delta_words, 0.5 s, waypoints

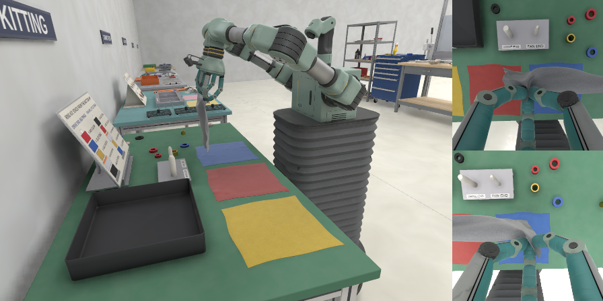R -110 192 1199, -25 97 -6, 28 13 95, 2, tips 0 -7 145, 15 7 143, 2 3 144. L -80 192 1049, -25 97 -6, -66 -13 74, 1, tips 0 9 145, 9 -5 143, -7 -3 144. Base. Camera 481, -2 37 93, 100 5 0

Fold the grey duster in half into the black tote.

R near 1 tipright 1 close 1t500512493i488495493m514488487 L near 1 tipright 1 close 1t500488493i488506493m515507491 B525654497
